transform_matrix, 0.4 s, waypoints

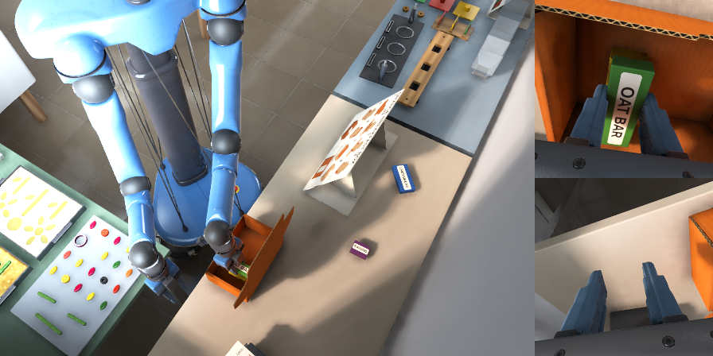R 615 -290 118, 32 11 -94, -32 95 0, 40. L 621 -85 76, 18 10 -98, -48 88 0, 35. Base. Camera 1094 -213 1507, -43 23 -87, 51 86 -2
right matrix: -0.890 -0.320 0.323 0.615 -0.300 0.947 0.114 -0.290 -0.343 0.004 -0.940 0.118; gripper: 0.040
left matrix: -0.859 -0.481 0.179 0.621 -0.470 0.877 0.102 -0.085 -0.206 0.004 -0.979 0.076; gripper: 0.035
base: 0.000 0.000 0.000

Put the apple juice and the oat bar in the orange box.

right matrix: -0.890 -0.321 0.323 0.615 -0.300 0.947 0.114 -0.290 -0.343 0.005 -0.939 0.118
left matrix: -0.859 -0.480 0.178 0.621 -0.469 0.877 0.103 -0.084 -0.206 0.004 -0.979 0.053; gripper: 0.049
